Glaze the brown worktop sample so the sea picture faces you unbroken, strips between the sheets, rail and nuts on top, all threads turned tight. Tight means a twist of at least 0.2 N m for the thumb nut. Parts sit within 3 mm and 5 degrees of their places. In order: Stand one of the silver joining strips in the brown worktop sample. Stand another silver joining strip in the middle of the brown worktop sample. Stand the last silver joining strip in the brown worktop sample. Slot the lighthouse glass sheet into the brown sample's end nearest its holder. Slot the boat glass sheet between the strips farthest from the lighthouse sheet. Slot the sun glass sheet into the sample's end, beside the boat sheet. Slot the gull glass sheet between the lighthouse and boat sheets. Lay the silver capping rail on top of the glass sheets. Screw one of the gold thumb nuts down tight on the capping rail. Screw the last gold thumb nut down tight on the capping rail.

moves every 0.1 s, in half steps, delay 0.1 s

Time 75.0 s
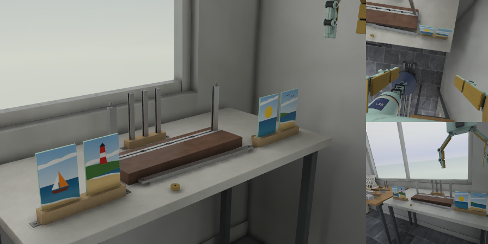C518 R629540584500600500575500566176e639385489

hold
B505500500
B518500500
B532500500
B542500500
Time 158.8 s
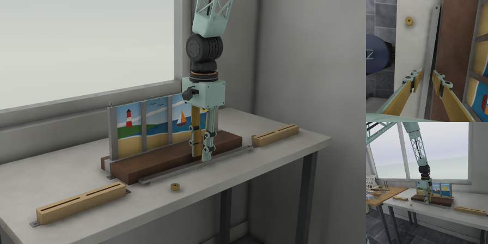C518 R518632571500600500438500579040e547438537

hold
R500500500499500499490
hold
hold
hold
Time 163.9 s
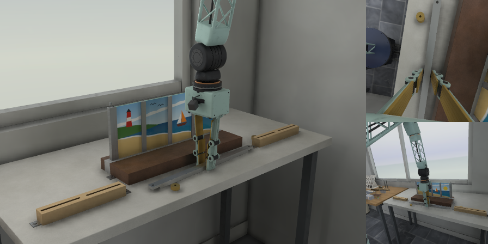C518 R521638566500600499430501571030e545441539

R500500500501500501469
hold
R501500499500500500500
hold
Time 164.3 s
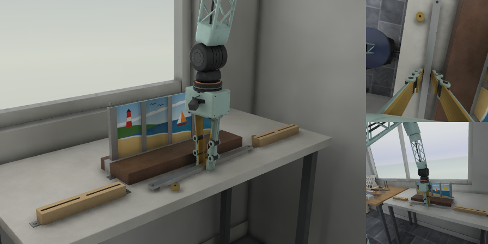C518 R521638566500600500430500571029e545441539

R500500500
hold
hold
hold
R500488500
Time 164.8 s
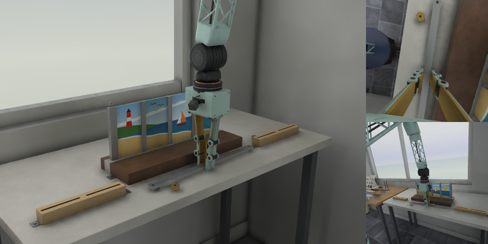C518 R521638566500600500430500571022e545441539

R500472500
R500450500
R500428500
R500402500
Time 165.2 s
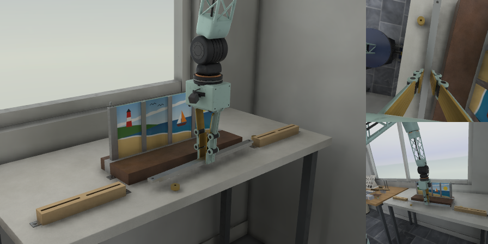C518 R521631566500600500430500571022e547437536

R499386501
R499376501
R499372501
R496372504
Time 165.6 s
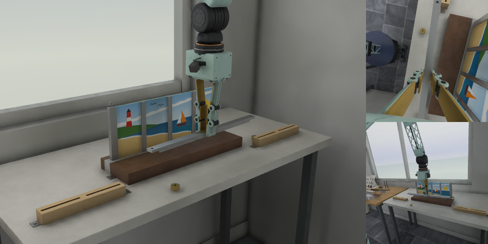C518 R521606566500600500430500571022e557420525

R491376510
R477388523
R460406539499502499500
R437436559499504499500
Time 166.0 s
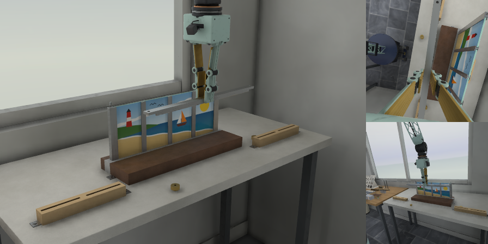C518 R518580569500600500430500571022e567405513

R419460575500504500500
R411484584501504501500
R413500583503506503500
R425514572
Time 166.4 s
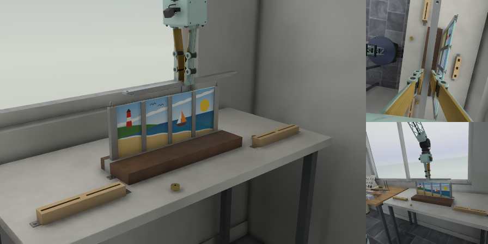C518 R502573585502600498433503574022e561411518

R439520559504504504500
R461530538
R478536521
R492530509
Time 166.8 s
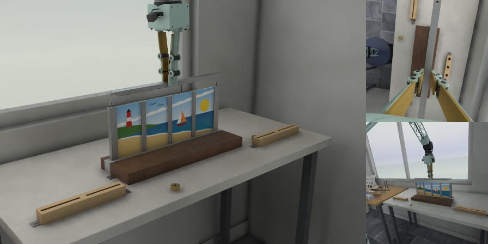C518 R491578596502600498434502576022e553422526

R499516501
R501506499
hold
hold
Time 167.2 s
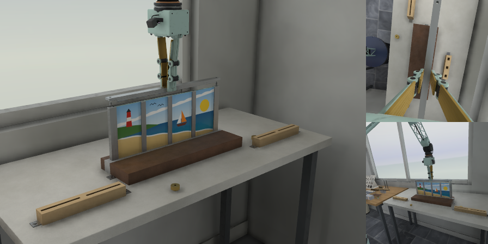C518 R490581596500600500434500576022e552424527

hold
hold
R500500500
R500504500
R501508501
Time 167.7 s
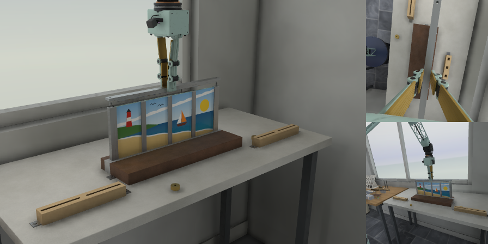C518 R490581596500600500434500576022e552424527

R501510501
R500510500
R499510499
R500508500
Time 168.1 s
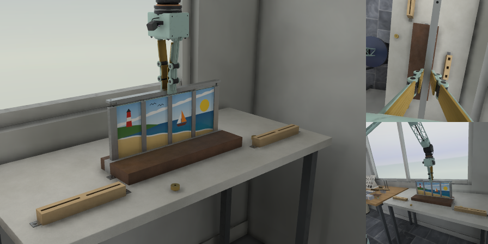C518 R490584596500600499434501576022e551425528

R500508500
R500508500
R500510500
R500506500
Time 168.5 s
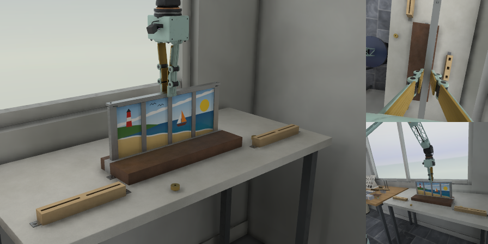C518 R490586596500600500434501576022e551427529

R500502500
hold
hold
R500502500500500500517
hold
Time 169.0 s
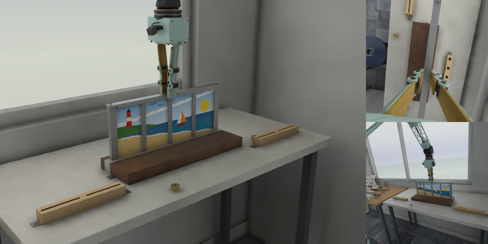C518 R490587596500600500434500575022e550427529

hold
hold
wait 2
R501492499
R500480500
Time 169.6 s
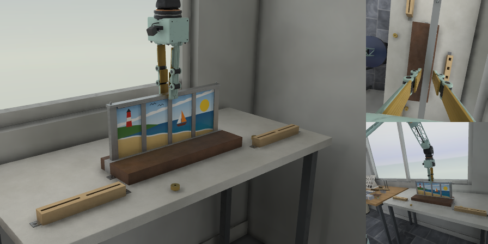C518 R490587596500600500434500575039e550427529

R501464493500498500500
R502450483500494500500
R505454456500488500500
R507472426500482500500
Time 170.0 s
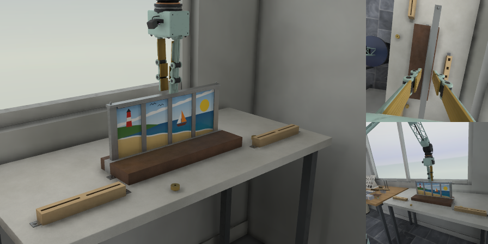C518 R490580595500600500433500574039e552423526

R510490399499474499500
R513496377499468499500
R514500368499464499500
R514500362499462499500
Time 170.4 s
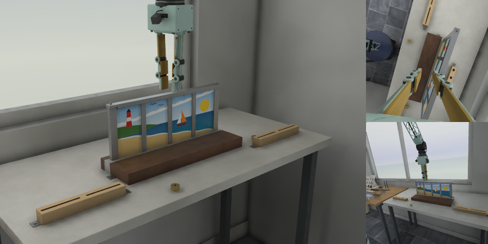C518 R492577575499600501421499561039e555412513

R514498362497462497500
R515498363494464497500
R514512373494466497500
R511532395496470499500
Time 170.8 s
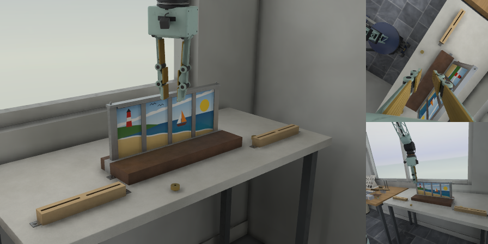C518 R495576545499600502407499537039e556402496

R507560423496480499500
R506590454494488497500
R502618477
R501632493496498499500
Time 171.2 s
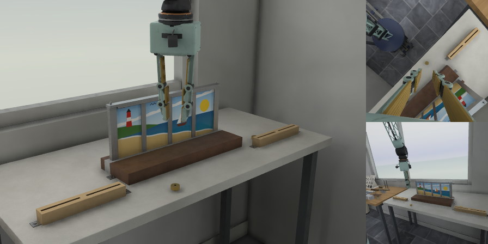C518 R497588528500600502402500521039e550404492

R501628499
R500618500
R500598500
R500574500
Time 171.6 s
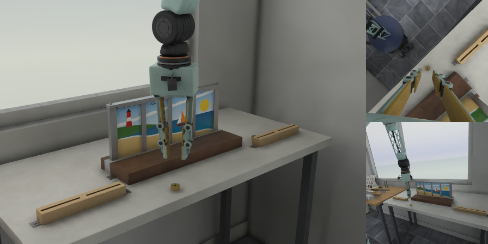C518 R498615526501600499402502520039e534422502

R500548500
R500526500
R500512500
hold
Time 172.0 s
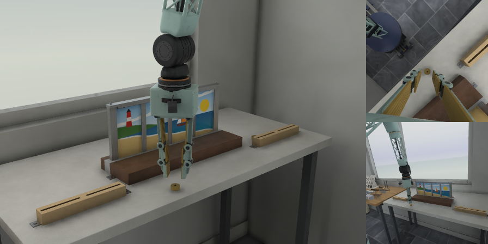C518 R498627526501600499402501520039e527431507

hold
hold
hold
hold
R500512500
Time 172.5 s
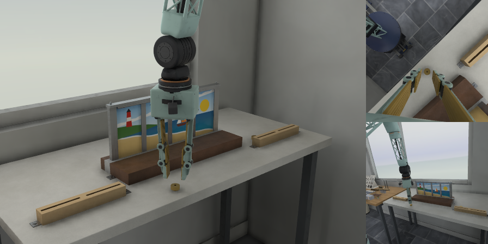C518 R498628526500600500402500520039e527431507

R499526501
R499540501
R500542500501500501494
R500532500
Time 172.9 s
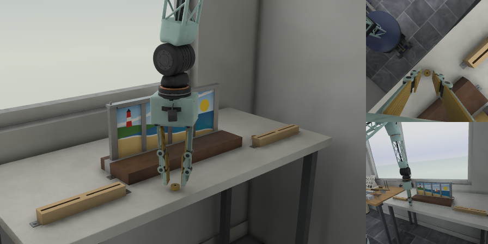C518 R497634527501600500402501520039e524435509

R500518500
hold
R500502500
hold
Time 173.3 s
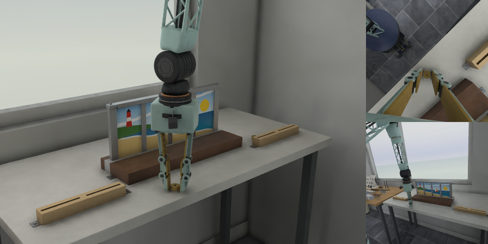C518 R497638527500600500402500520033e522439510

R500500500500500500466
hold
hold
hold
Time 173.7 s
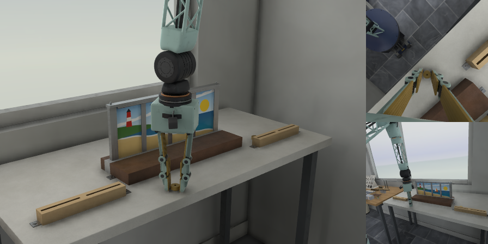C518 R497638527500600500402500520027e522439510

hold
hold
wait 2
R500486500
R500470500
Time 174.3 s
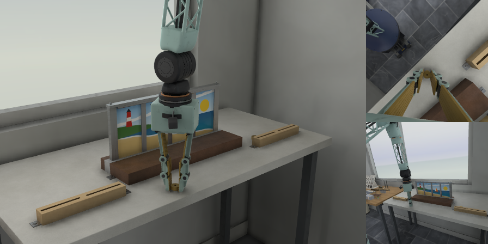C518 R497637527500600500402500520025e522439510

R500442500
R500420500499500499500
R500394500
R500376500
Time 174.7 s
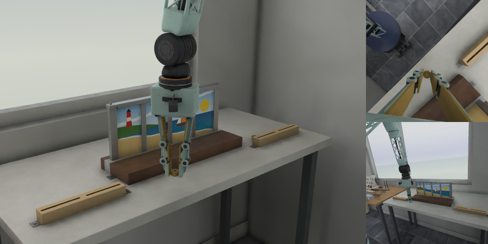C518 R497623527500600500402500520025e528429506

R500364500
R497362503499498499500
R485368511499492499500
R469376520499484499500
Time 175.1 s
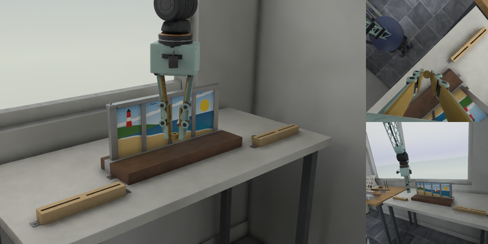C518 R497595527499600501402499518025e544410495

R443398537497472497500
R419424554499460499500
R399460568499448499500
R388484574500442500500
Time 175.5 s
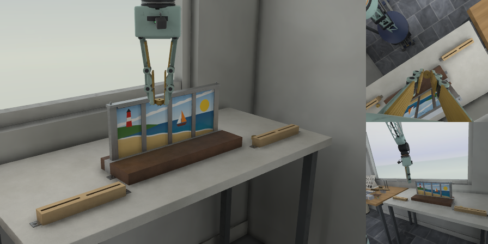C518 R484574536501600499400501494025e551403491

R380498577503440503500
R382502574503440505500
R393506568503446505500
R410512559503454505500
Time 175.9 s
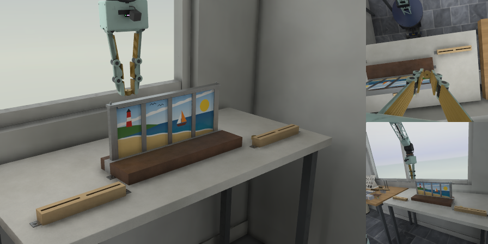C518 R460573551503600498412502452025e538416499

R436526542503468505500
R462534525503480505500
R482532511503490505500
R495520503
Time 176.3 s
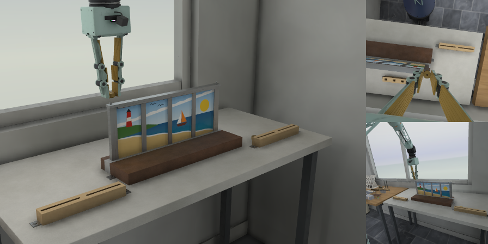C518 R448578559502600499424501435025e529428505

hold
R500504500
hold
hold
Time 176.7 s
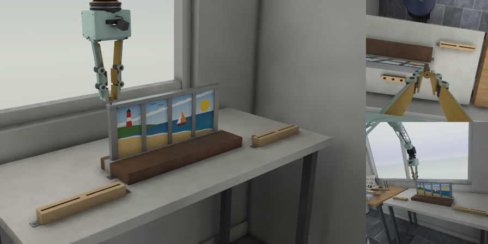C518 R447580559500600500424500434025e528429505

hold
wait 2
R501504499
R501508499
R500510500
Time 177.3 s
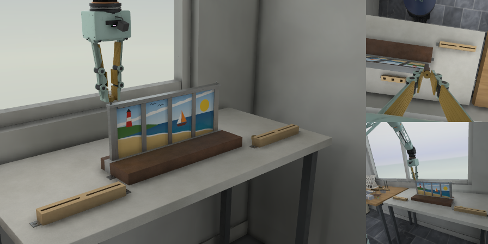C518 R448581559501600500424500434025e528429506

R500508500
R500508500
R500508500
R500512500
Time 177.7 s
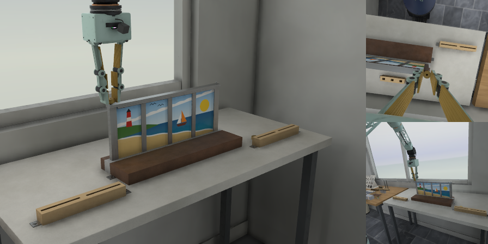C518 R448582559500600500424500434025e528429506

R500514500
R500500500
hold
hold
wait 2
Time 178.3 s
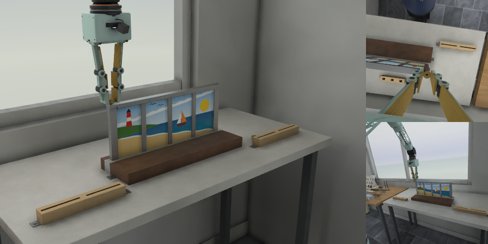C518 R448582559500600500425500434025e528429506

hold
R499502501500518500506
R500502500500540500500
R500502500500560500500
R500502500500572500500
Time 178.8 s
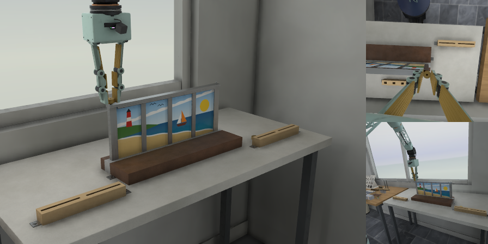C518 R448582559500600500416500446025e528429506

R500502500500578500500
R500502500500580500500
R500502500500580500500
R500502500500580500500
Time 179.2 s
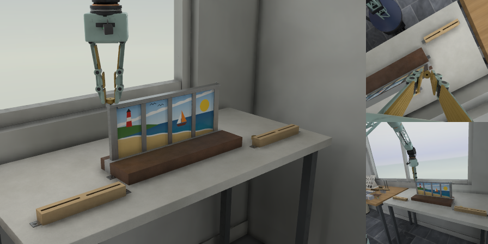C518 R448582559500600500400500500026e528429506

R500502500500580500500
R500502500500580500500
R500502500500580500500
R500502500500580500500
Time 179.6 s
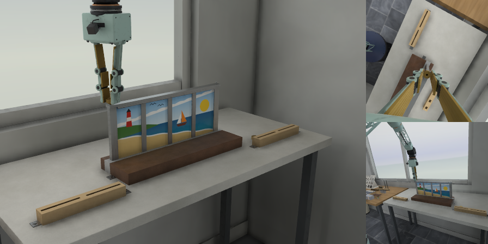C518 R448582559500600500417500556026e528429506

R500502500500580500500
R500502500500580500500
R500502500500580500500
R500502500500580500500
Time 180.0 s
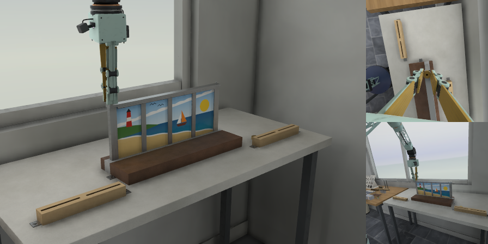C518 R448582559500600500464500593026e528429506

R500502500500580500500
R500502500499580499500
R500502500499580499500
R500502500500580500500
